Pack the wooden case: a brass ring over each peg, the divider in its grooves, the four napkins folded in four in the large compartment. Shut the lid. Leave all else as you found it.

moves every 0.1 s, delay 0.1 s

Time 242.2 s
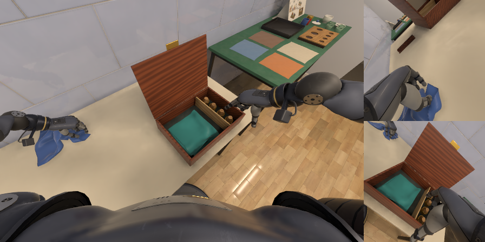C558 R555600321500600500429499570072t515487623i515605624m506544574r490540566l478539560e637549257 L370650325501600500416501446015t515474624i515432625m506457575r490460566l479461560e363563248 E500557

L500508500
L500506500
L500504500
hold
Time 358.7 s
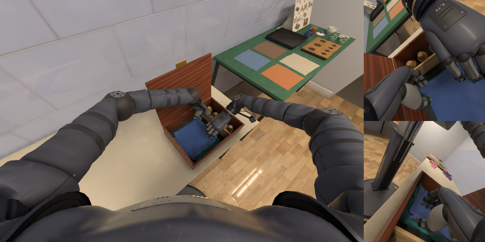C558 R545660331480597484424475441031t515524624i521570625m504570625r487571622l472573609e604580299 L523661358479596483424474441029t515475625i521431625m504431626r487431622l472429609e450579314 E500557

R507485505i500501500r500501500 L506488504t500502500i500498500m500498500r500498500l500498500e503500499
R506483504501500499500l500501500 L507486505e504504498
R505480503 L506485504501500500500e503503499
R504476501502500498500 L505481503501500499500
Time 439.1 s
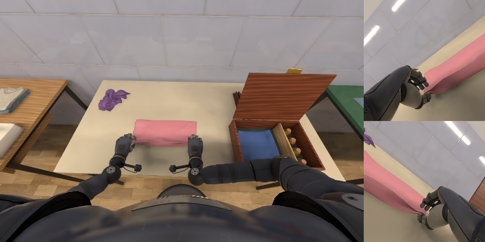C558 R512669322501585553501447585018t515531624i521563625m504563625r487564622l472566609e589616275 L432669322501585553499553415018t515469624i521436625m504437626r487436622l473434609e385605221 E500557

Rt500497500i500503500m500503500r500503500l500503500 Lt500503500i500497500m500497500r500497500l500497500
Rt500497500 L500499500
R500499499
hold
Rt500497500i500503500m500503500r500503500l500503500 L500500499t500503500i500497500m500497500r500497500l500497500
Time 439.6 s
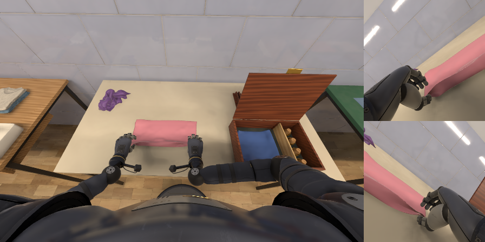C558 R512669321501585553501447585024t515528624i521566625m504566625r487567622l472569609e589616275 L432669322501585553499553415024t515472624i521433625m504434626r487433622l473431609e385605221 E500557

hold
L500499499
Rl500501500
R500499499t500496500i500503500m500503500r500503500l500503500 Lt501504500i500497500m500497499r500497500l500497500
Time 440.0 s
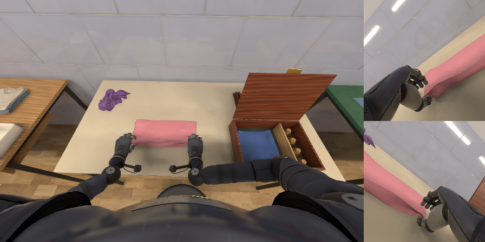C558 R512669321501585553501447585029t515525624i521569625m504569625r487569622l472571609e589616275 L432669322501585553499553415029t514475624i521431625m504431626r487430622l473428609e384604221 E500557

R500499498l500503500 L500499499
R501499496i500503500m500503500r500503500l500503500 L500499496t500504500i500497500m500497500r500497500l500497500
R502499491t500498500r500502500l500502500 L499499491t500502500
R502499486t500498500i500502500m500502500r500502500l500502500 L497498487t500502500i500498500m500498500r500498500l500498500e494492495
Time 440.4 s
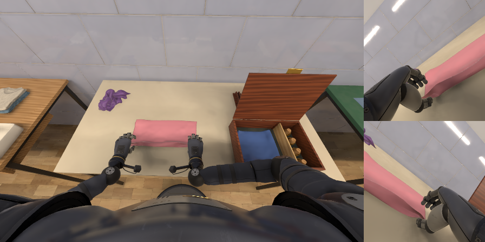C558 R513668320501585553501447585036t515522624i521572626m504572625r487573622l472574609e589616274 L432668321501585553499553415036t515479624i521427625m504428625r487427622l472425609e384603220 E500557

R502498483e502501496 L497498484m500499500
R503497483t500498500m500502500r500502500l500502500e503500496 L497498483499501500500m500498500r500498500l500498500
R502495486499498500500m500501500 L497495486498502500500t500501500l500499500
R502493489497496500500i500501500m500501500l500502500 L498492490497504501500t500502500i500499500l500499500
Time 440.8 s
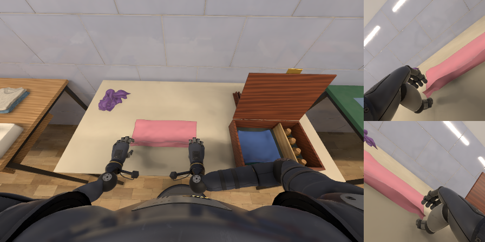C558 R513667314501585553501447585039t514520624i521574626m504574625r487574622l472576609e590617273 L430668315501585553499553415039t515480624i521426625m504426625r487425622l472423609e381600218 E500557

R501488495495494499500 L500488497495506501500
R501485499493492499500t501498500i500502500m500501500r500501500 L500486502493508501500i500498500m500499500r500499500l500498500
R500483502492490499500m500501500 L501484505493509501500
R500483503492490499500m500502500r500502500l500501500 L502483506492510501500t500501500m500498500r500498500
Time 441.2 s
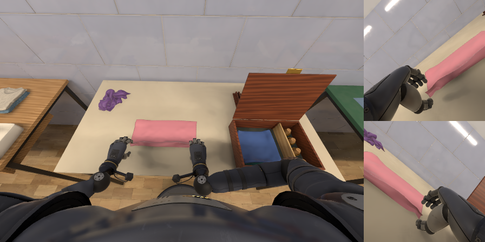C558 R514662311496589545491455589042t515518624i521576626m504575625r487576622l472578609e598611275 L430662313505589545489545411042t515482624i522424625m504425625r487424622l472422609e373589223 E500557

R499484503492490499500t500499500e514481514 L503483507492511501500
R498486503493490499500 L503485508493510501500t500501500
R498491502496494500500 L501491505496506501500
R499497501499498500500
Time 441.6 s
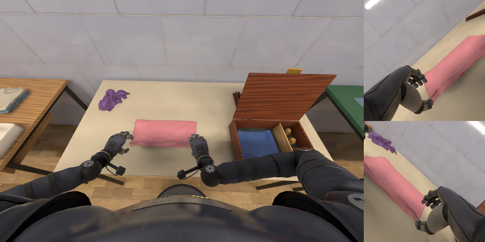C558 R513656311493593535478464591044t515517624i521576626m504577625r487577622l472579609e602605279 L431656315509593535476536410044t515483624i522424625m504423625r487423622l472421609e368580231 E500557

L500500499
hold
R500500500500499500500t500499500i500501500l500501500 L501500501500501500500t500501500i499499500l500499500
R497497502498494499500 L504498506498506501500
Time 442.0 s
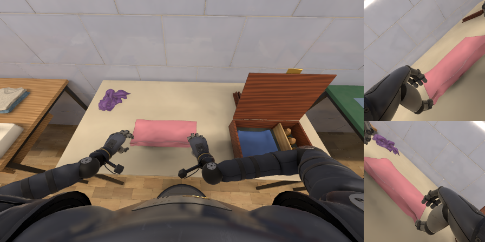C558 R513655312492594534476465591044t515517624i521576626m504577625r487577622l472579609e603604280 L431655315509594534474535410044t515483624i521424625m504423625r487423622l472421609e367579232 E500557

R494495504496489498500t500499500i500502500m500501500r500501500l500502500 L507495512496511502500t500502500i500498500m500499500r500499500l500498500
R492495505495487497500t500499500 L510495515496514503500t500501500l500499500
R491496505496486497500t500499500m500501500r500502500 L511496516496514503500t500501500m500498500r500498500l500499500
R490497505496485498500t500499500m500501500e502482516 L511496516496514503500
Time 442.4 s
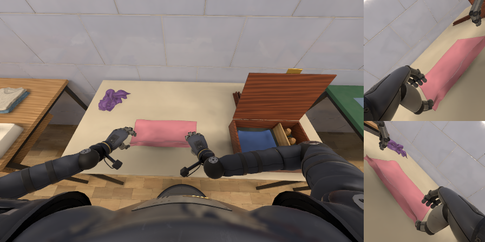C558 R510654313490596527460471587047t515516624i521578626m504578625r487578622l472581609e604598284 L435654320511596527458529414047t515484624i521422625m504422625r487422622l472419609e366576241 E500557

R490497505496485498500t500498500i500501500m500501500l501501500 L511497516496515503500t500502500i500499500l500499500
R490497506496486497500m500501500 L512497516496515503500
R490497506496486497500i500502500m500501500r500501500l500501500 L512496517497514503500i500498500m500499500r500499500l500498500
R489497505496485497500t500499500m500501500l500501500 L512496517497515503500i500499500
